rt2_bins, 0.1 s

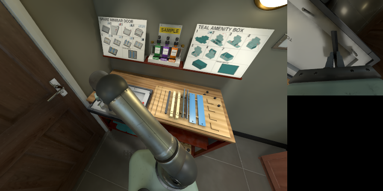R 490 402 79, 2 -5 -100, -40 92 -6, 10. Base. Camera 10 145 697, 65 -4 -75, -6 -100 0

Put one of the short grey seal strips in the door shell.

0 126 126 128 110 120 133 254 128 128 128
